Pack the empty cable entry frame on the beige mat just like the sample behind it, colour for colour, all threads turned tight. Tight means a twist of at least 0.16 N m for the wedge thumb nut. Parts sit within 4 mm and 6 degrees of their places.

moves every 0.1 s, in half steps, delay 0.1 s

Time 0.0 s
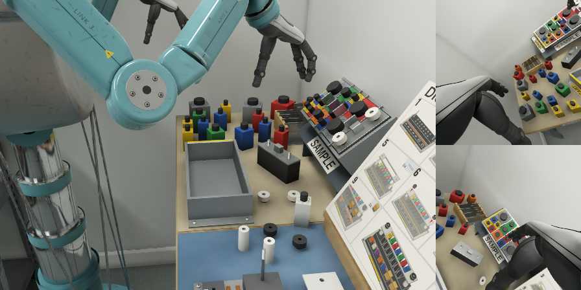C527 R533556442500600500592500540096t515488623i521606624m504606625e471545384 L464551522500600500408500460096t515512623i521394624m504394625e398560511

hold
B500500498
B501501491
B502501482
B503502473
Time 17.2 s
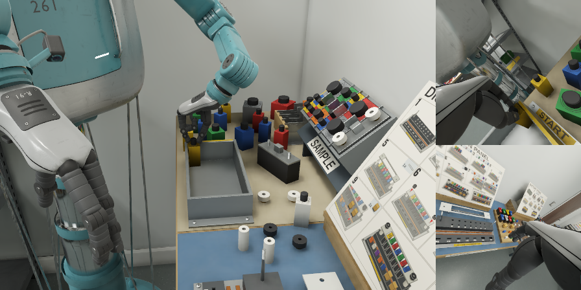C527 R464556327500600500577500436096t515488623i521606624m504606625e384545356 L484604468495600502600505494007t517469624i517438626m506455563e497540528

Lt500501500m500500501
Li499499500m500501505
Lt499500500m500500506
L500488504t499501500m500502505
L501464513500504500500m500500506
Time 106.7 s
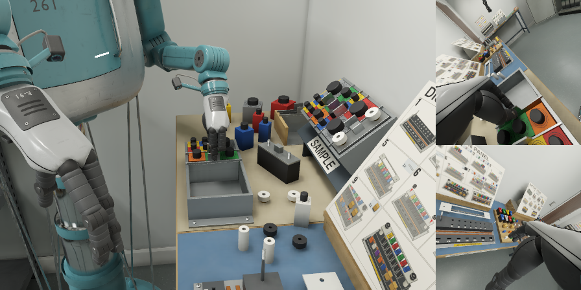C527 R464556327500600500577500436096t515488623i521606624m504606625e384545356 L497603445499600500477500597000t515462624i516448626m506456564e452559526

Lt502494498i501505498
Lt500498500i500502500
Lt500501500i500499500
Lt500502500i500499500
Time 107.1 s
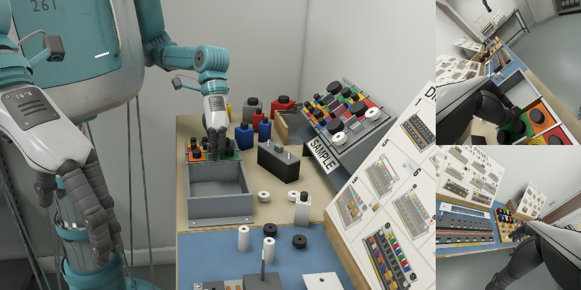C527 R464556327500600500577500436096t515488623i521606624m504606625e384545356 L497603445499600500477500597000t515462625i516447626m506456564e452559527

Lt500502500i500498500
Lt500502500i499498500
Lt500504500i499496500
Lt500505500
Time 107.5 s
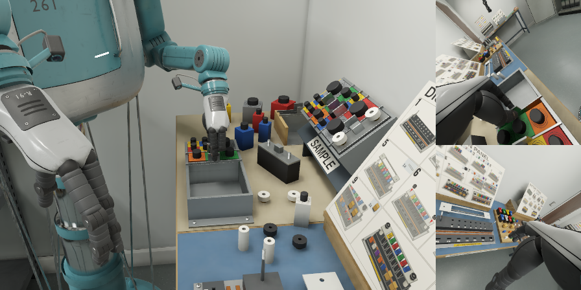C527 R464556327500600500577500436096t515488623i521606624m504606625e384545356 L497603445499600500477500597000t515464625i516445626m506456564e452559527

hold
Li500499500
L501496502t501503500
L501472508
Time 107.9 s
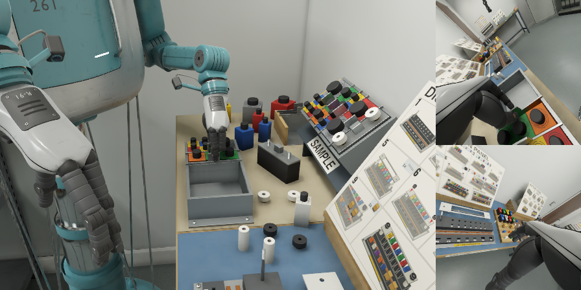C527 R464556327500600500577500436096t515488623i521606624m504606625e384545356 L497603445499600500477500597002t515467624i516443626m506456564e452559526

L501450519500506500500
L503458546500518500500t499500500i500498500m500500502
L505480573500532500500t500497500e528460573
L505496590500538500500t500496500m500501507e528448584
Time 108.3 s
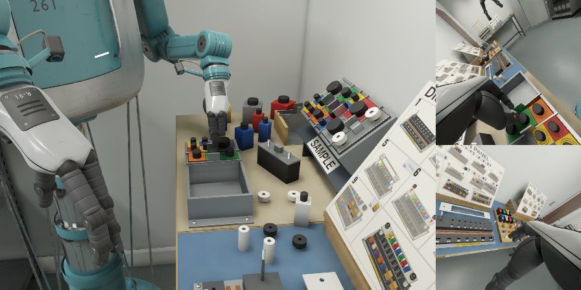C527 R464556327500600500577500436096t515488623i521606624m504606625e384545356 L498595454499600500489500599004t515468624i516442626m506456566e457554536

L505500597500540500500t500497500e525440582
L505500597500540500500m500500504e522436575
L506500594500540500500m500500502e518438564
L506500594500540500500m500500502e515442554
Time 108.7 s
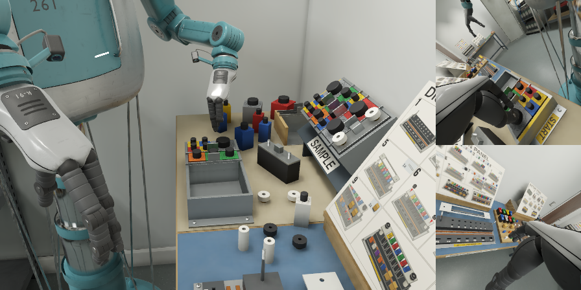C527 R464556327500600500577500436096t515488623i521606624m504606625e384545356 L499595474500600500518500598001t515465624i516441626m507457571e461541552

L504500595500540500500m500500502
L504500595500540500500m500500502
L504502595500538500500
L505502597500538500500
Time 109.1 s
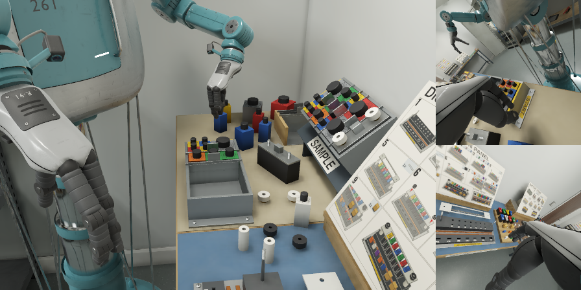C527 R464556327500600500577500436096t515488623i521606624m504606625e384545356 L500595495500600499545501589001t515465624i516441626m507457574e463530560

L505500597502540499500
L504500595502540499500
L505502590502538499500
L503512576502532499500
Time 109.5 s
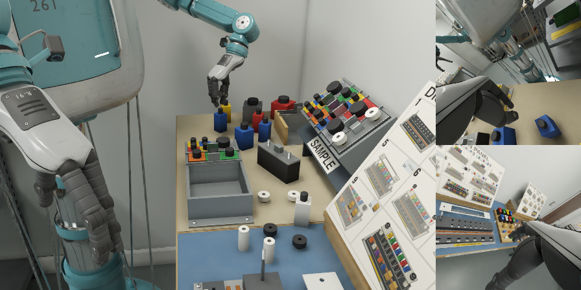C527 R464556327500600500577500436096t515488623i521606624m504606625e384545356 L501595512500600499566500575001t515465624i516441626m507457574e464524564

L502520555501524502500
L503516529
L501508508502504499500
L500502500
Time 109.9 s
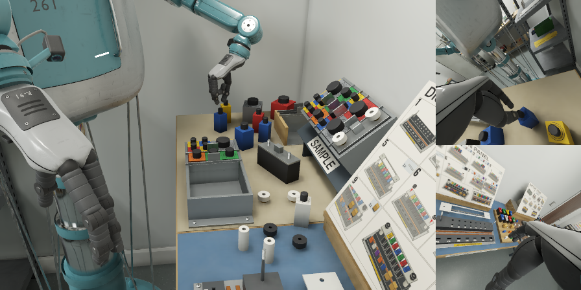C527 R464556327500600500577500436096t515488623i521606624m504606625e384545356 L501598522499600499576501565001t515465624i516441626m507457574e466522565

hold
hold
hold
L500506500t500505500i499494500
L500512500t500507500i499493500
